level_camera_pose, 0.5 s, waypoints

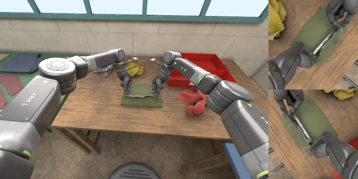R 131 522 413, -6 64 -76, -36 70 62, 0, tips 15 41 122, 16 56 124, 7 44 66, -10 41 60, -22 42 53. L -46 521 432, -5 66 -75, -42 -70 -58, 0, tips 14 -37 124, 17 -51 125, 6 -44 67, -10 -42 58, -22 -41 53. Base. Head 4 46. Camera 1373, 0 75 66, 100 0 0
R533630353494564424464570562000t500500500i500500500m500500500r500500500l500500500 L488630358495566425458430442000t500500500i500500500m500500500r500500500l500500500 B500500500 E500500

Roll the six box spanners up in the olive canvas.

R533630353494564424464570562013t500486503i499510502m499500506r500499505l501499505 L488630358495566425458430442013t501510500i498485501m500501507r500502508l500502507
